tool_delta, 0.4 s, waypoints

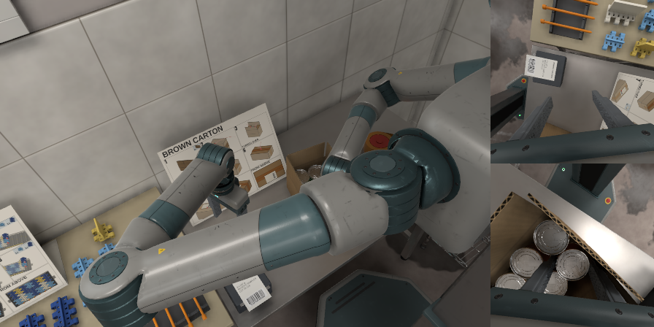R 171 1004 588, 0 100 0, -58 0 -82, 69. L -126 834 508, 0 100 0, -78 0 62, 88. Base. Camera 1077, -8 76 65, 99 10 0

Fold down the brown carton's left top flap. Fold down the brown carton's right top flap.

R500500490500500500500 L500500500 B500500500
